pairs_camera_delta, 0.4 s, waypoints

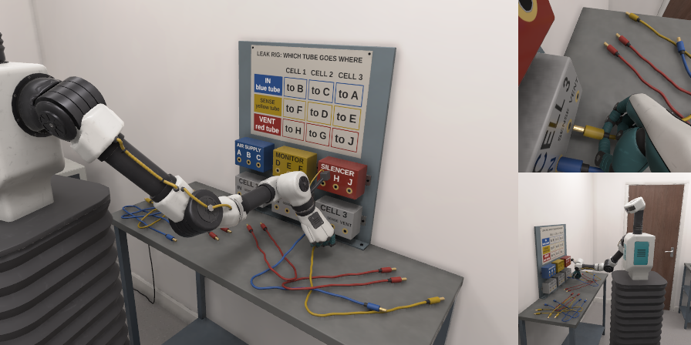R 189 205 1170, 10 58 81, 59 62 -51, 0, tips 16 36 106, 19 55 108, 7 45 63, -10 42 56, -22 42 51. Base. Camera 636, 1 -93 -36

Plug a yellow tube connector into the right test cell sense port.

position x=+5 y=-3 z=+5 rotation rx=-0.1 ry=+0.1 rz=+0.0 thumb thumb_x=+1 thumb_y=+5 thumb_z=-2 index index_x=+0 index_y=-4 index_z=-2 middle middle_x=+0 middle_y=+0 middle_z=+0 ring ring_x=+0 ring_y=+0 ring_z=+0 little little_x=+0 little_y=+0 little_z=+0 | base forward=+0 left=+0 turn_left=+0.0
